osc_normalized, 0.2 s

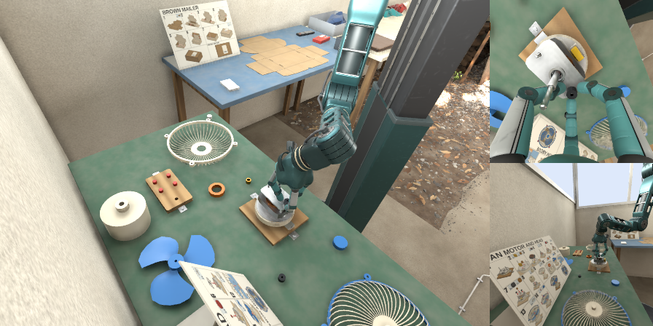R 228 313 894, 0 0 -100, -90 44 0, 23, tips 0 -19 152, 17 10 152, -18 10 153. Base. Camera 342 790 1479, 2 -72 -69, -100 -7 5

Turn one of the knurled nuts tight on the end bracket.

[-0.003, 0.002, 0.024, 0.000, 0.000, 0.000, 0.68, 0.000, 0.000, 0.000, 0.000, 0.000, 0.000, 0.000, 0.000, 0.000, 0.000, 0.000, 0.000]
